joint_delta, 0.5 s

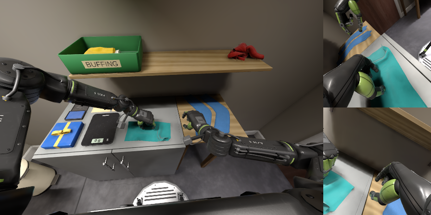R joints 39 62 -74 141 -12 -66 93, 416 -152 910, 45 22 -86, 89 0 46, 17, tips 15 24 124, 15 69 125, 6 43 74, -10 40 66, -21 39 60. L joints 105 21 -142 93 -12 23 90, 438 46 830, 1 -1 -100, 9 100 -1, 26, tips 15 -19 124, 15 -75 125, 6 -44 74, -10 -40 66, -21 -39 60. Torso joints 413. Base. Camera 101 -7 1381, 66 -5 -75, -8 -100 0

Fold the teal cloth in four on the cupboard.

R500500500500500500500501t500500500i500500500m500500499r500500499l500500500 L489500501494499496494501t500499500i500500500m500500500r500500500l501500499 B500500500
